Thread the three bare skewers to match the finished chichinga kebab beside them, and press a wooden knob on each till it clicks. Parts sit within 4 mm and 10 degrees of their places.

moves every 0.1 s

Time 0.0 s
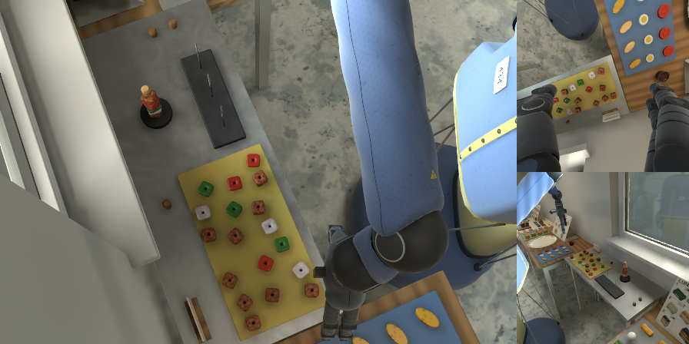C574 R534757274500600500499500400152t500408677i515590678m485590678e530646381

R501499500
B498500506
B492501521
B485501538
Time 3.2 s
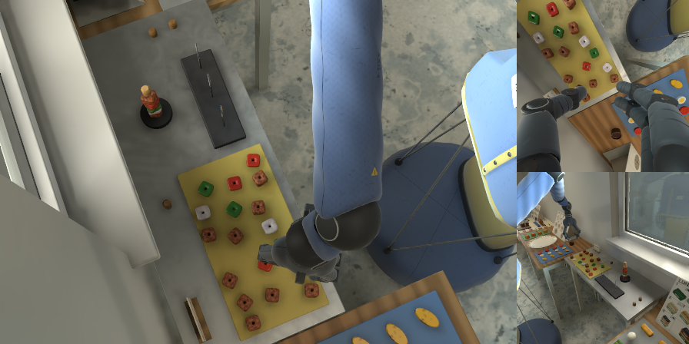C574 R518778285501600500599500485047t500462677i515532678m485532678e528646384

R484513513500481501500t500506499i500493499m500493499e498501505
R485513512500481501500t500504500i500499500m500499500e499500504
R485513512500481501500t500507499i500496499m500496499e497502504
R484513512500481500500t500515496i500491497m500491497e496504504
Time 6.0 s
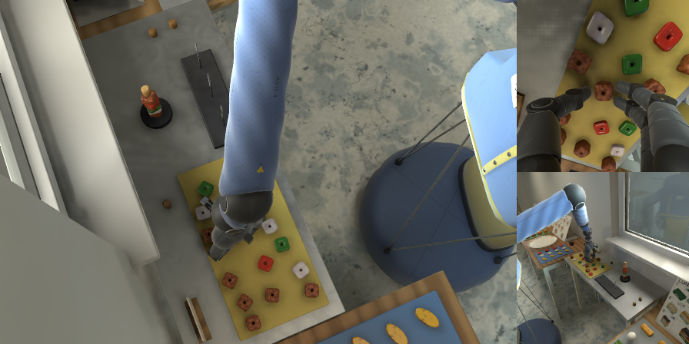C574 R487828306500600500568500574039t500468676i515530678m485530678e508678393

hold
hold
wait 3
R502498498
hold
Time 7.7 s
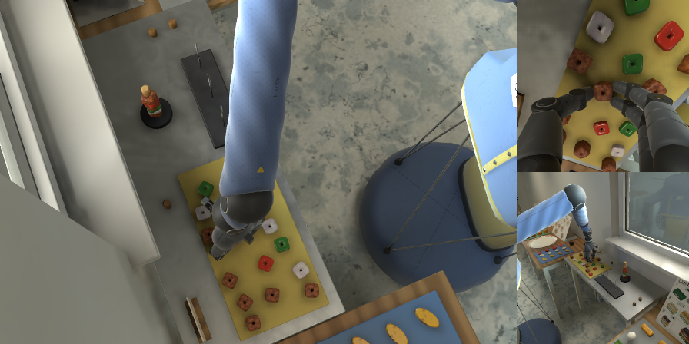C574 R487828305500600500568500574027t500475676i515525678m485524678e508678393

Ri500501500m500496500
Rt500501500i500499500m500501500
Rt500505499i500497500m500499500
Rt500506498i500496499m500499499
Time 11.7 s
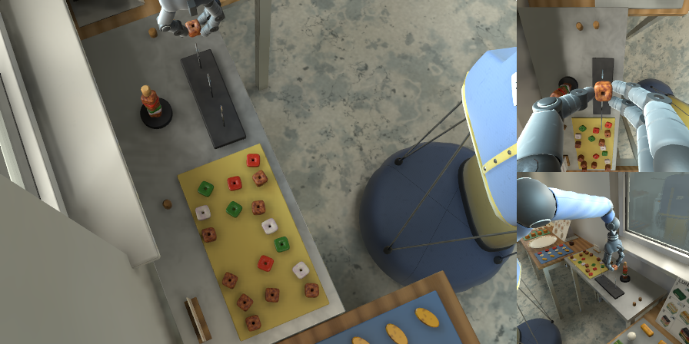C574 R463781413500600500595500532024t500476676i515524678m485521678e538663487

R498529502500505500500
R499530500
R500524499500501501500
R501515499e494516504
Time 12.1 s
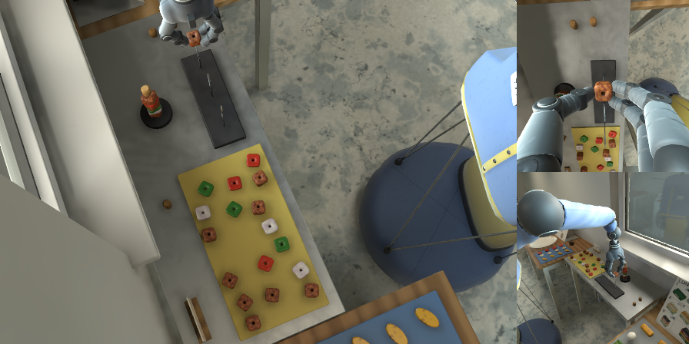C574 R462793414500600500596500529024t500476676i515524678m485521678e534670487

R502509499e495517505
R502511499e494518505
R501520499
R501530499
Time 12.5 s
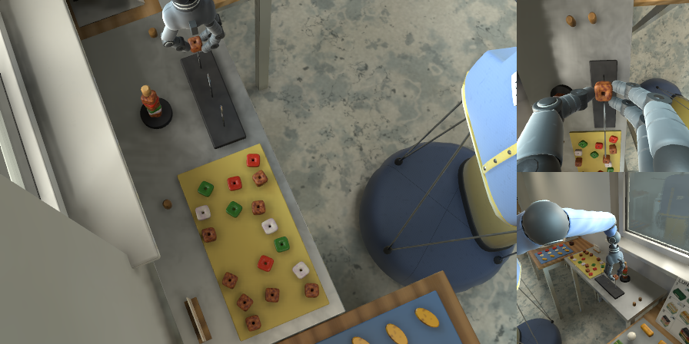C574 R462800413500600500596500529024t500476676i515524678m485522678e532676489

R501537500
R501539499e488537505
R502540499
R501539500
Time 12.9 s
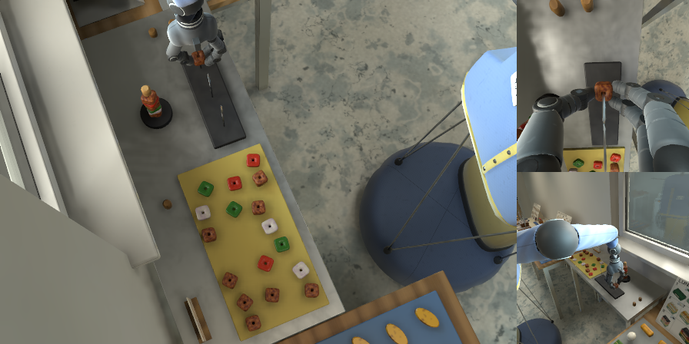C574 R462818414500600500596500529024t500477676i515524678m485522678e527689490

R501529499
R501519499
R501509499
Rt500504499i500495499m500497499
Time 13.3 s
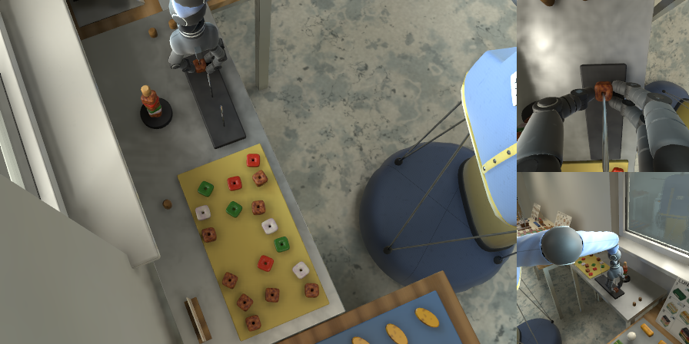C574 R462826414500600500596500529024t500477676i515524678m485522678e525695489

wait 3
R501498499
hold
R501497499
hold
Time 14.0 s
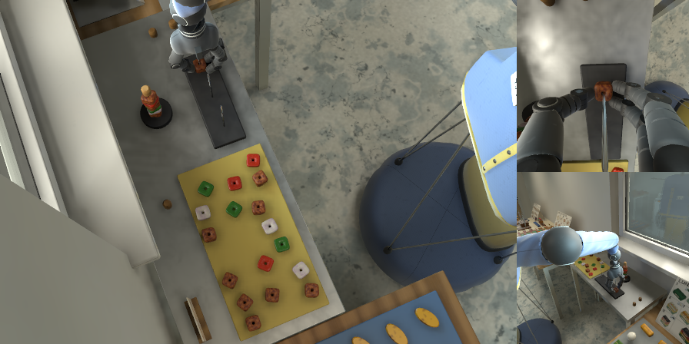C574 R462825414500600500596500529024t500476676i515524678m485522678e525695490

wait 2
Rt500502499i500497499m500498499
Rt500499500i500499500m500499500
Rt500498500i500502500m500502500
Rt500497500i500503500m500503500
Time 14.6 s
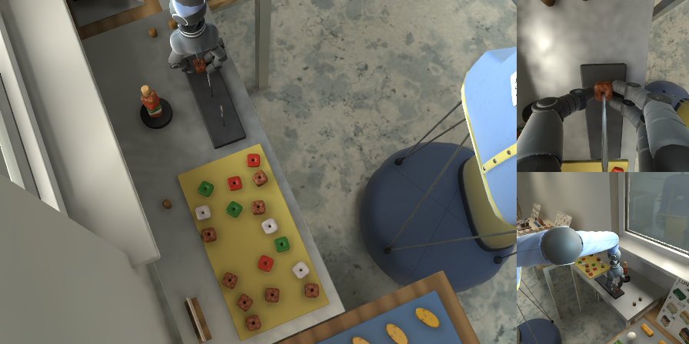C574 R462825414500600500596500529027t500474677i515525678m485522678e525694490

Rt500497500i500504500m500504500
Rt500495500i500506500m500507500
Ri500504500
Rt500497500
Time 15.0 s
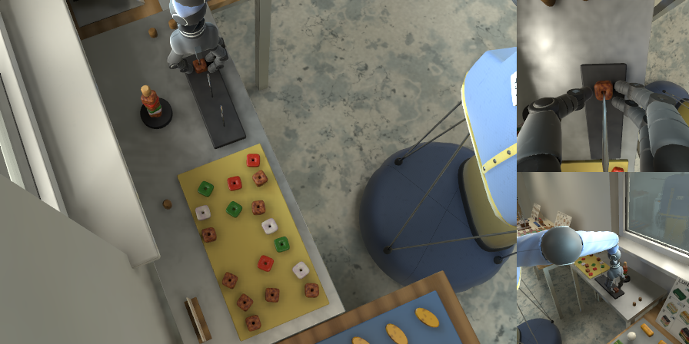C574 R462825413500600500596500529037t500470677i515530678m485529678e525694490

hold
Rt500499500
R501493499
R501483499
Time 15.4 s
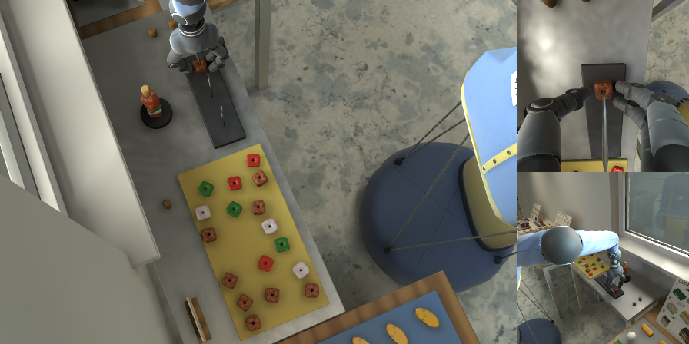C574 R462825414500600500596500529040t500468677i515531678m485530678e525694490

R501469499
R501456499e508479501
R501449499e509476500
R501451499e509478500
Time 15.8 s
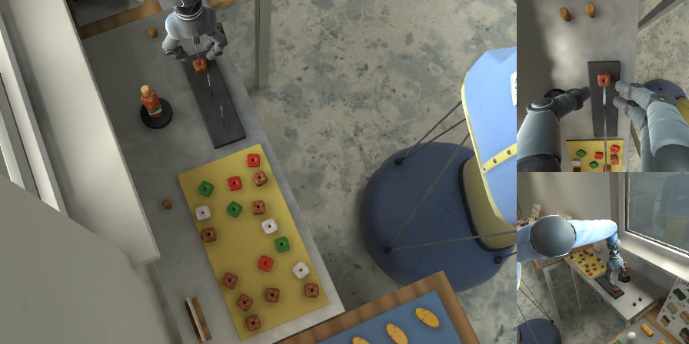C574 R462808413499600500596501529040t500468677i515531678m485530678e529686491

R502458495
R502465488
R503472474
R504480460e487488473
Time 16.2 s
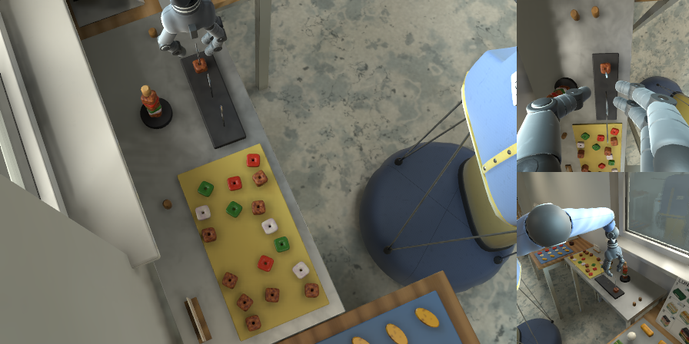C574 R463792406499600500596501529040t500468677i515531678m485530678e530679488

R505488450e482490466
R505495446e480494464
R505502445
R506507446
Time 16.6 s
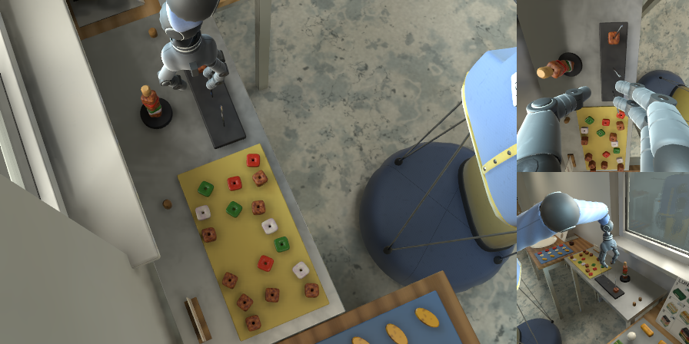C574 R465791384500600501596500529040t500468677i515531678m485530678e522675472

R506509446499499500500
R505510446e480506461
R505512447e481507458
R506514447e481510458
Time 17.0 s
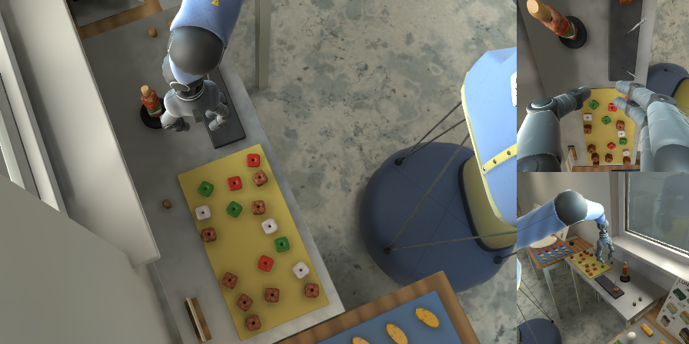C574 R467797361500600501596500530040t500468677i515531678m485530678e514676455

R506516447e482513458
R505516447e483514457
R505518449499499500500e485515458
R505518449
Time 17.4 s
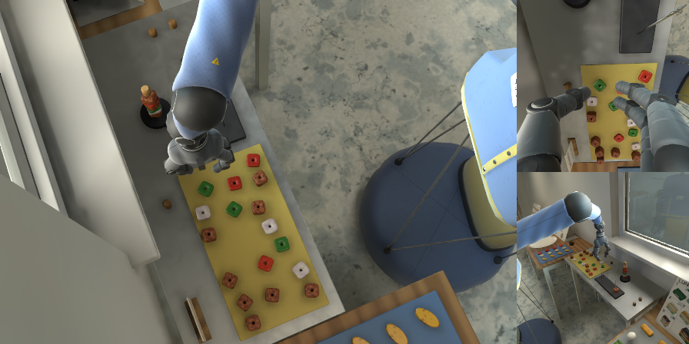C574 R468805339500600500595500530040t500468677i515531678m485530678e507681435

R506520450
R505521450
R505522451
R505523452e493519455
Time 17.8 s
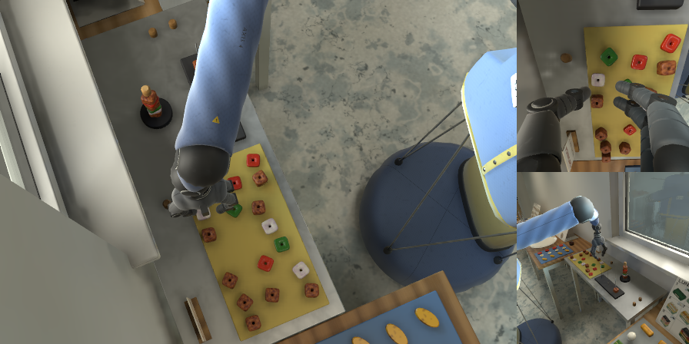C574 R470813320501600500595499530040t500468677i515531678m485530678e503689416

R505522459500499501500
R504518470
R503511482
hold
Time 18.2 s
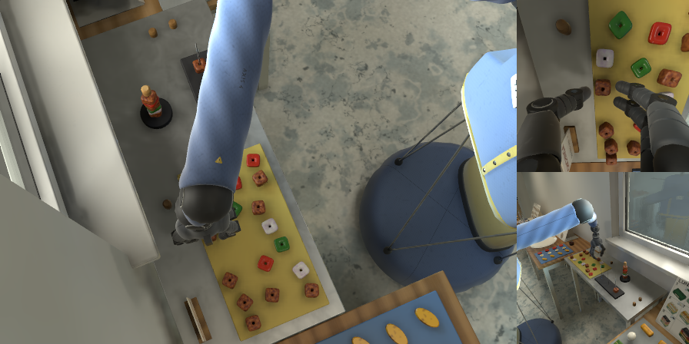C574 R471821307500600501595500531040t500468677i515531678m485530678e501694402

hold
hold
R501499499
hold
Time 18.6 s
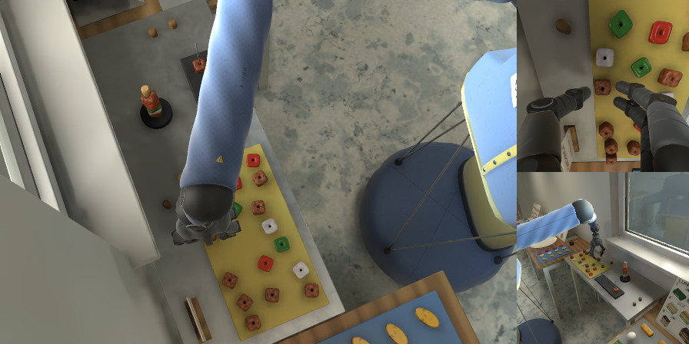C574 R471821306500600500595500531040t500468677i515531678m485530678e501694402

hold
R501500499
hold
hold
hold
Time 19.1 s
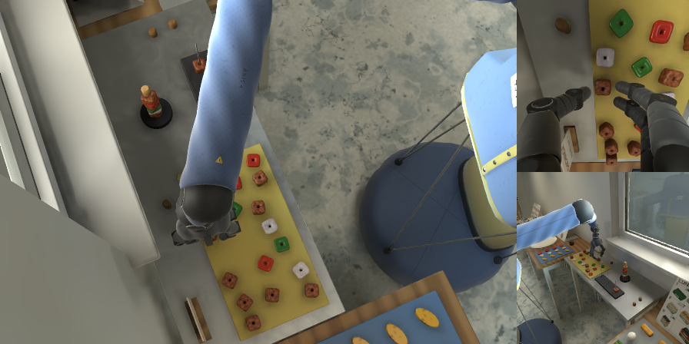C574 R471822306500600500595500531040t500468677i515531678m485530678e501695402

R501505500
R500512500500501500500
R500515500
R500511499
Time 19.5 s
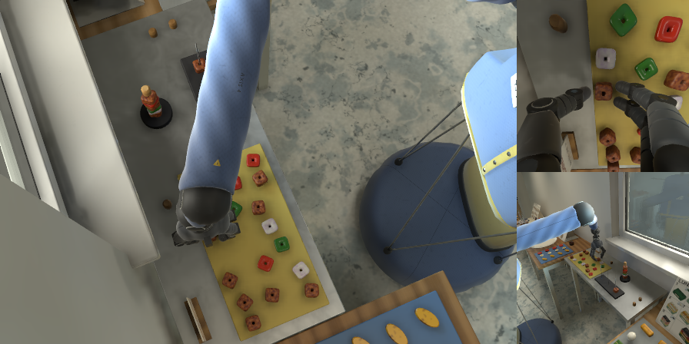C574 R471827307500600500595500530040t500468677i515531678m485530678e501698402

R501506499
hold
hold
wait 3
Rt500505500i500494500m500495500
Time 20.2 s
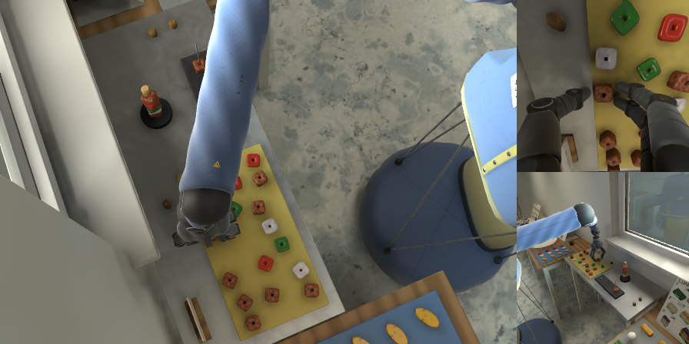C574 R471828307500600500595500530040t500468677i515531678m485530678e500699402

hold
Rt500505500i500494500
Rt500505500i500494500m500495500
Rt500505500i500494500m500495500
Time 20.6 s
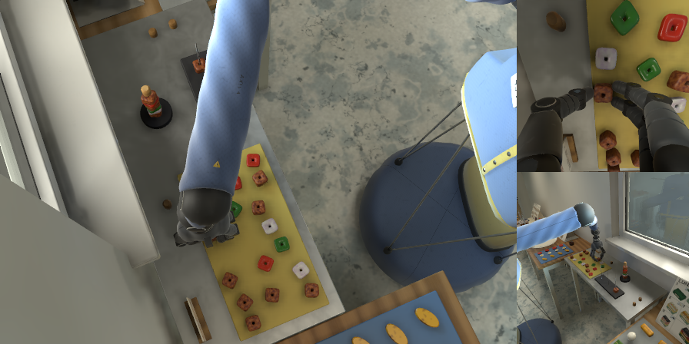C574 R471828307500600500595500530030t500473677i515525678m485526678e500699402

Rt500501500i500499500m500495500
Rt500502499i500498499m500499500
Rt500505498i500496498m500498499
Rt500508497i500493497m500496498
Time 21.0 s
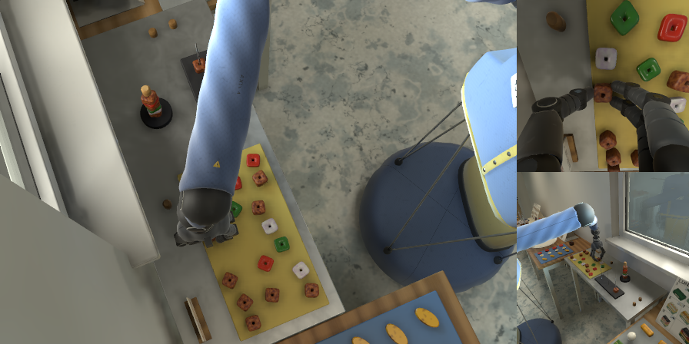C574 R471828307500600500595500530026t500475677i515523678m485523678e500699402

Rt500509497i500493498m500495498
hold
hold
R501495500t500507498
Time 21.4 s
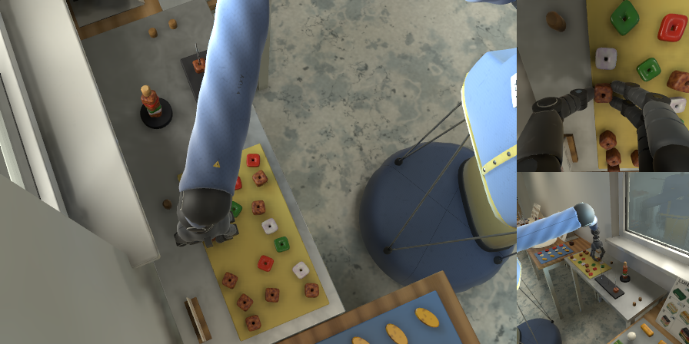C574 R471828307500600500595500530024t500476676i515523678m485522678e500699402

R501490500
R501483500
R502476501
R501468508
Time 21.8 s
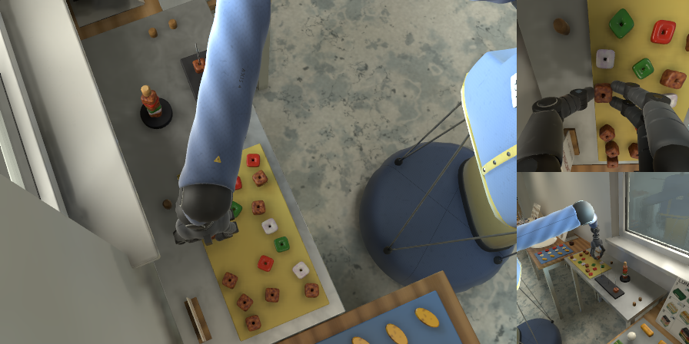C574 R471822307500600500595500530024t500476676i515523678m485522678e501695403

R501462519e506475520
R501461530500499500500
R501463538500498500500
R501468543
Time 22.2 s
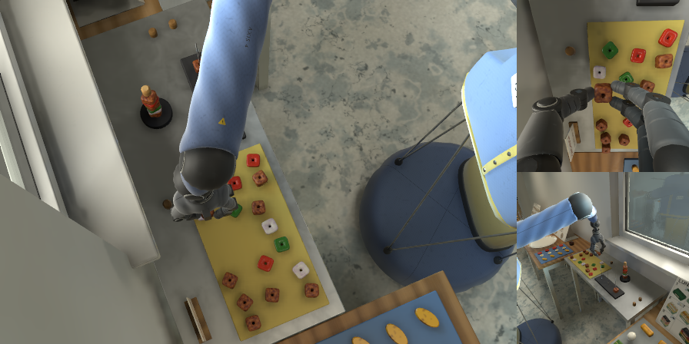C574 R471806319499600500595501531024t500476676i515523678m485522678e504684416

R501470545501498499500
R501472546501498499500e512482541
R501474546e513483541
R501476548501498500500e514486543
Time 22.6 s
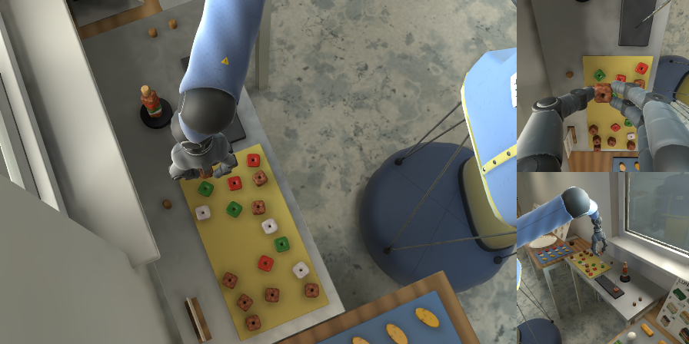C574 R471796336499600499594501534024t500476676i515523678m485522678e509676436

R501478549e515489542
R501480549501498499500e516491542
R500480549501498499500e517492541
R500481550e518494541
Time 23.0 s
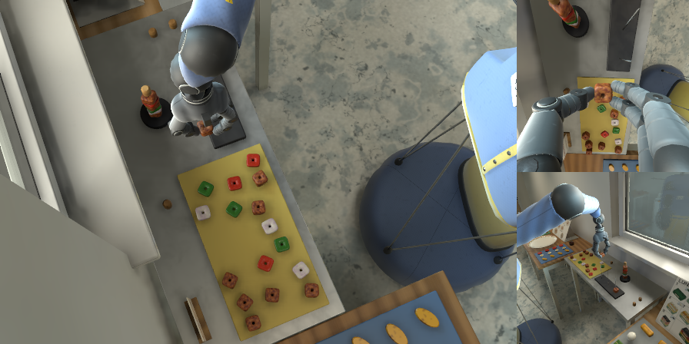C574 R471786361499600499593501537024t500476676i515523678m485522678e517671455

R502484551501498500500e519496541
R502486551e520498541
R501489550501499499500e523490535
R501492543501499499500e522485524
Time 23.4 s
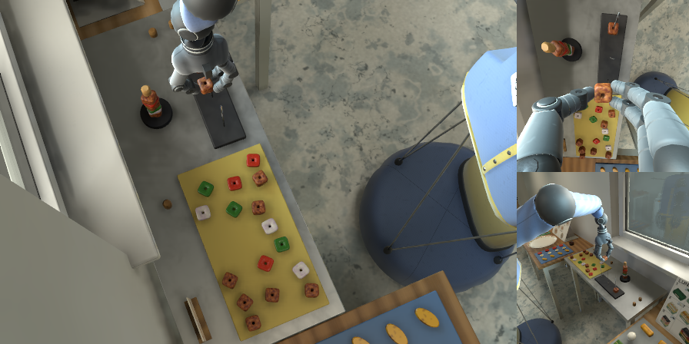C574 R471781380499600499592501538024t500476676i515523678m485522678e526668473

R500493531e516490518
R501496520e509498513
R501498511
R501499505
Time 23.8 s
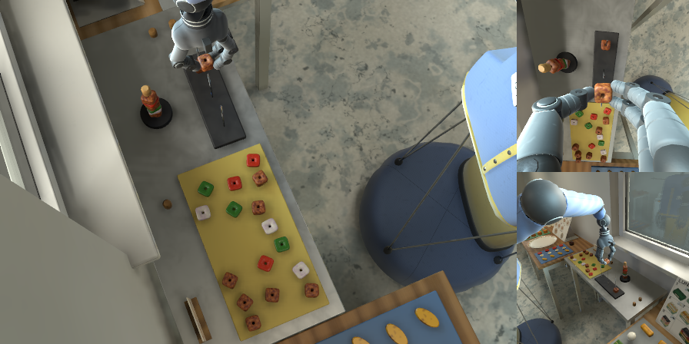C574 R471780393500600500592500539024t500476676i515523678m485522678e531665479

hold
hold
hold
hold
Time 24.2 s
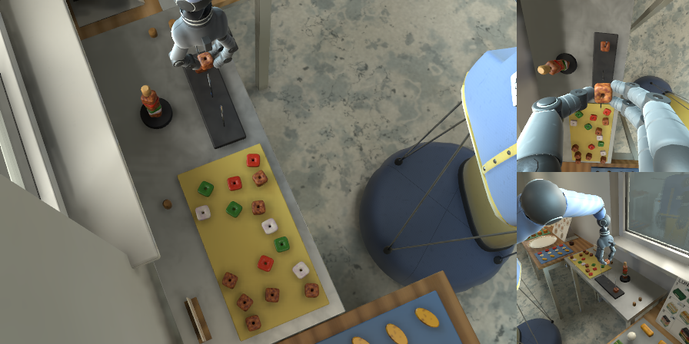C574 R471780394500600500592500539024t500476676i515523678m485522678e531665479

hold
R501498499
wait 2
R501507501500502500500
R501518502500505500500
R500528502
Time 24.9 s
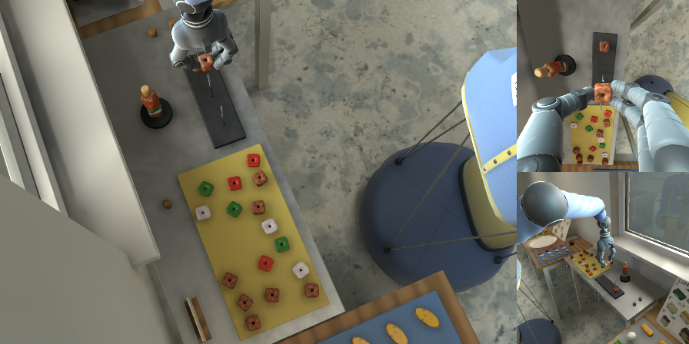C574 R471783394500600500593500536024t500476676i515523678m485522678e530667479

R500530501500502501500
R501523500e494513502
R502514499e496508501
R502508499e497507501
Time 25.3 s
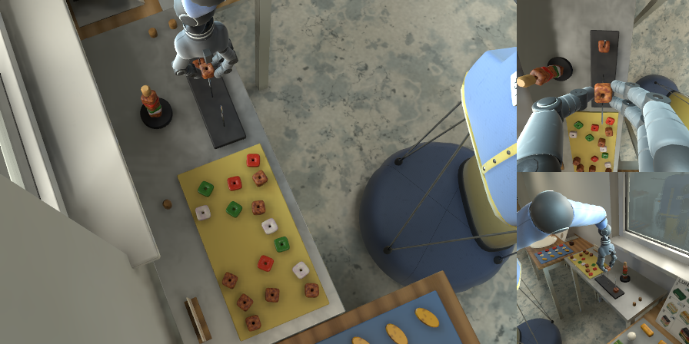C574 R470794394500600500594500534024t500476676i515523678m485522678e528672479

R502511500e496509501
R501521500e493514500
R501531499e490519499
R501536499e489522498
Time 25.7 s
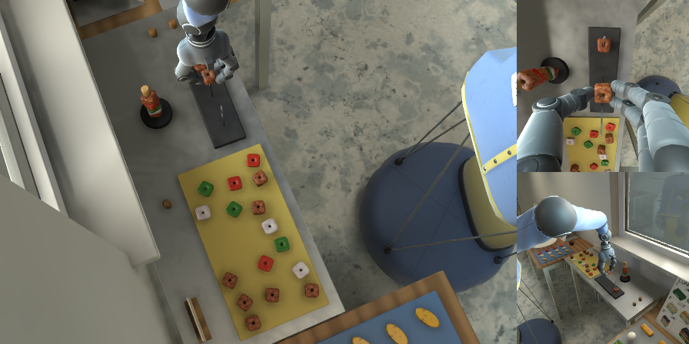C574 R470803395500600500594500534024t500476676i515522678m485522678e525677479

R501538499
R501538499e488537505
R502537499e489540506
R502530500e492529503
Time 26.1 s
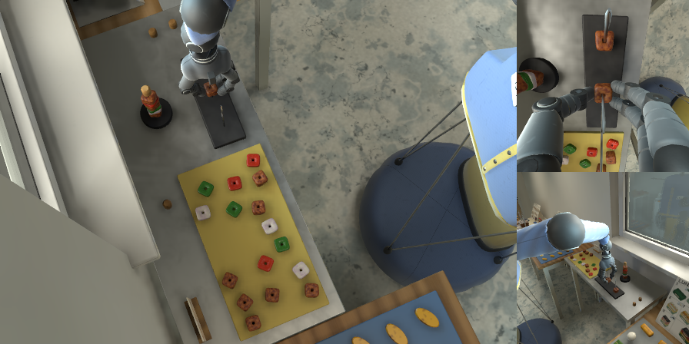C574 R470820395500600501594500534024t500476676i515522678m485522678e520690479

R501519499e495516500
R501508499e498508501
Re499505501
hold
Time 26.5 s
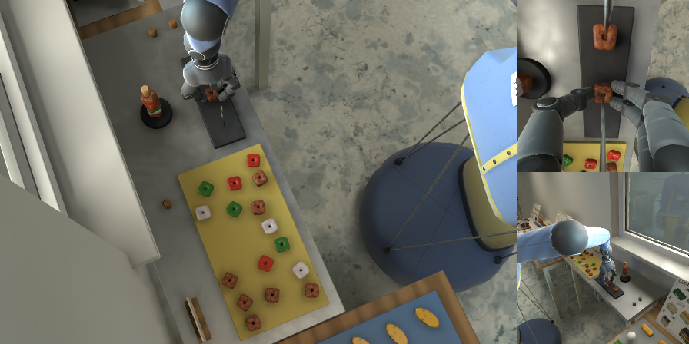C574 R470826395500600500594500534024t500476676i515522678m485522678e519694479

hold
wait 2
Rt500503499i500497499m500497499
Rt500501500i500499500m500499500
Rt500498500i500502500m500502500
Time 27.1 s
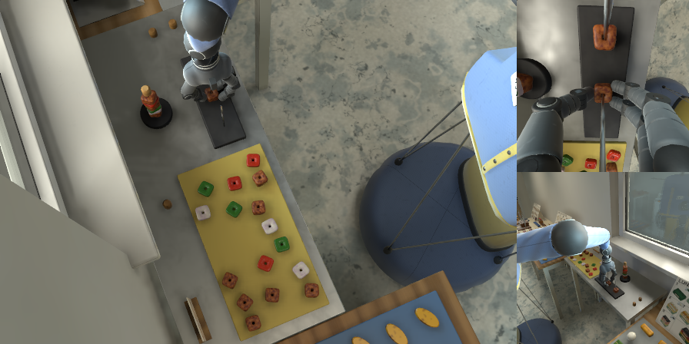C574 R470826395500600500594500534026t500475677i515523678m485523678e519694479

Rt500497500i500503500m500503500
Rt500496500i500504500m500504500
Rt500495500i500506500m500506500
hold
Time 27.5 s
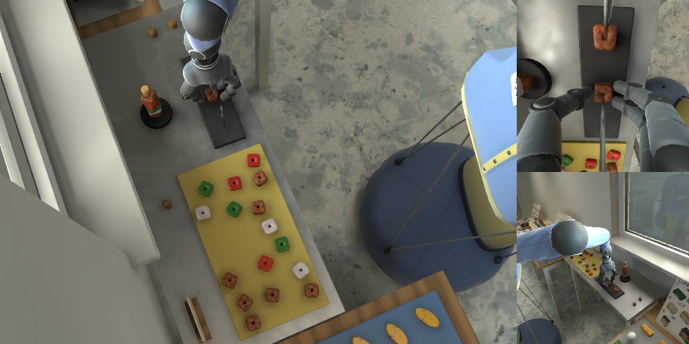C574 R470826395500600500594500534036t500470677i515528678m485528678e519694479

hold
Rt500499500
hold
R501493499
R501483499
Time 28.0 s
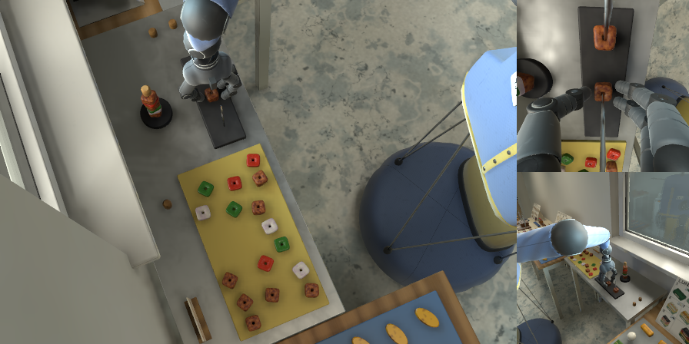C574 R470824395499600500594500534039t500469677i515530678m485530678e519693479

R501470499
R502457499e509479503
R501450499e511475503
R501452499e510478502
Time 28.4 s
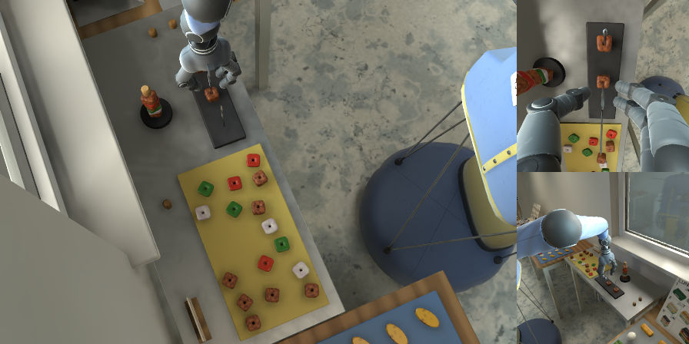C574 R470806395499600500594501534039t500468677i515530678m485530678e523685481

R502460496e507482499
R503470490e502486494
R507477478500498499500e496489485
R512483463500495499500e491490476
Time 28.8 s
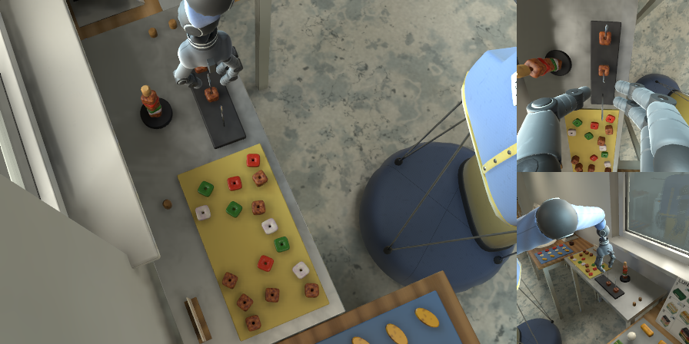C574 R472796390500600500594500535039t500468677i515530678m485530678e525677479

R515487452500491500500e487491468
R516492449500488500500e485493465
R517497448500485500500e484495463
R517501449500485500500e484497461
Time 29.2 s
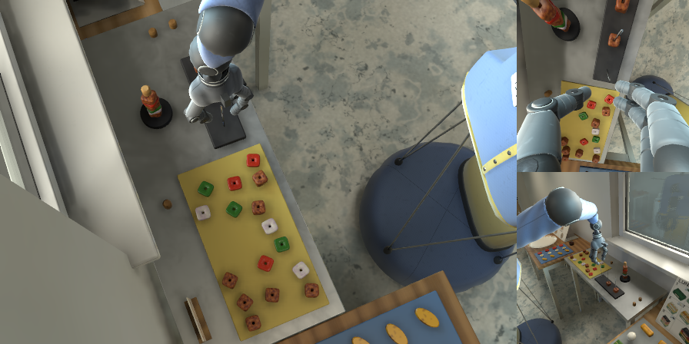C574 R479792367499600500585500553039t500468677i515530678m485530678e519673464

R517503449500485500500e485499460
R516504448499485500500e486501460
R517505448499484500500e486502459
R517506449500484500500e487503457
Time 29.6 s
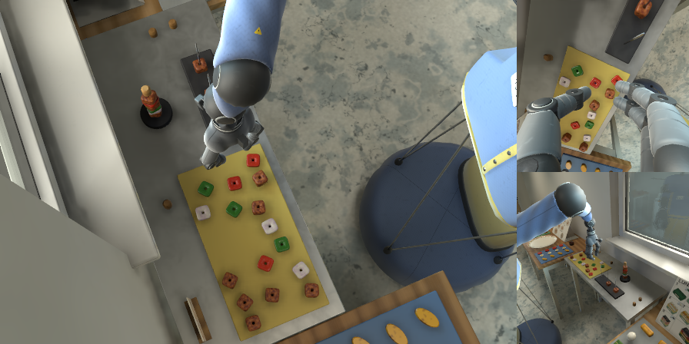C574 R486795345500600501570500571039t500468677i515530678m485530678e513672445

R517507449500485500500e488504456
R517509449499485500500e490505456
R516510449499485500500e491505456
R516511450499485500500e492508454
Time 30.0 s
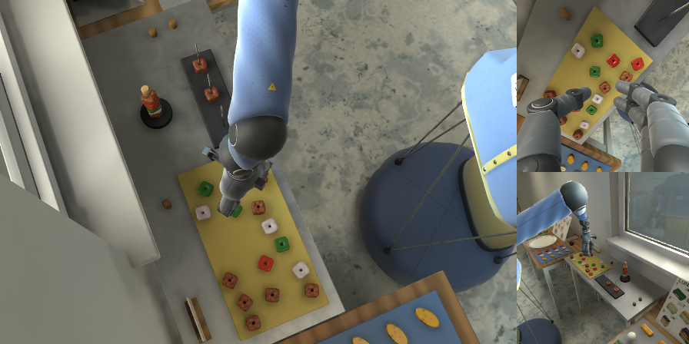C574 R492799326500600501555500584039t500468677i515530678m485530678e509672425

R516511450499485500500e494508454
R516512450500484500500
R517514450500484500500
R517515450499485500500
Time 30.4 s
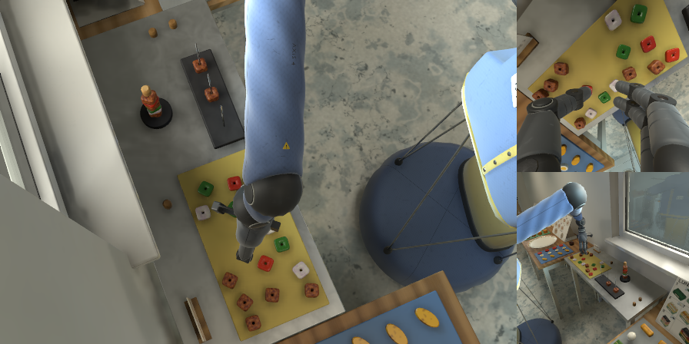C574 R499805302500600501531499595039t500468677i515530678m485530678e508675403

R516516451499485501500
R516518452499485501500e503510452
R515521453499487500500e504513452
R514522455499490500500e503519456
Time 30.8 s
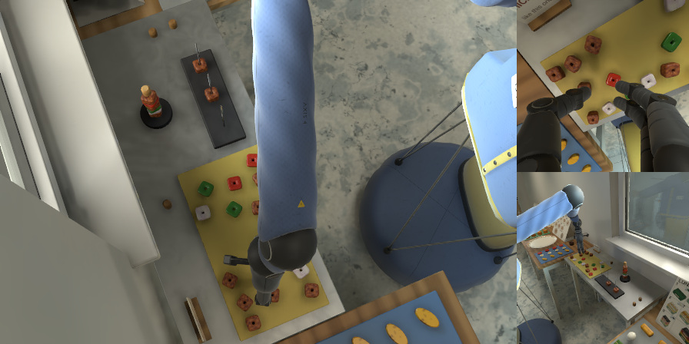C574 R505814282500600501511499599039t500468677i515530678m485530678e509680382

R512522463499493501500
R509520474499496501500
R506513486
R503505495
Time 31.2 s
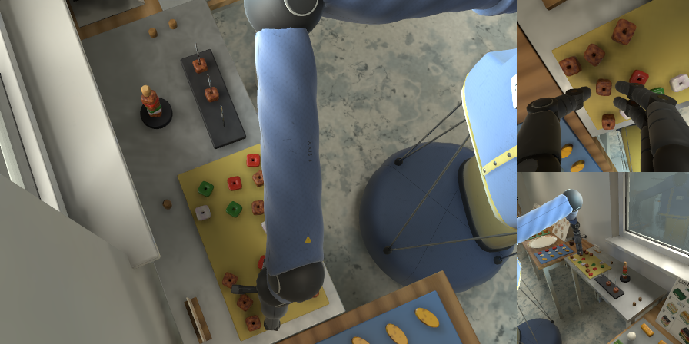C574 R508821272500600500506500600039t500468677i515530678m485530678e510686369

hold
R501498500500500500500
hold
hold
